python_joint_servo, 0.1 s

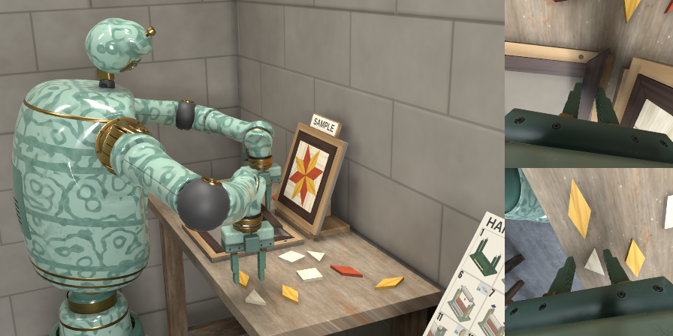R joints 72 83 -85 140 98 -93 4, 312 -322 847, 0 1 -100, 99 -13 0, 47. L joints 88 21 -90 87 -133 102 118, 517 72 848, 0 -1 -100, 99 -12 0, 24. Torso joints 274. Base. Camera -174 -1552 1512, 36 88 -30, 92 -39 -3
right.servo_j([1.259, 1.452, -1.483, 2.442, 1.715, -1.620, 0.063])
right.gripper.move(0.047)
left.servo_j([1.532, 0.368, -1.575, 1.527, -2.320, 1.775, 2.068])
left.gripper.move(0.024)
torso.move(0.274)
base.move(0.000, 0.000, 0.000)

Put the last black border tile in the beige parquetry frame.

right.servo_j([1.232, 1.524, -1.484, 2.409, 1.696, -1.561, -0.162])
left.servo_j([1.518, 0.331, -1.565, 1.491, -2.339, 1.785, 2.157])
left.gripper.move(0.000)
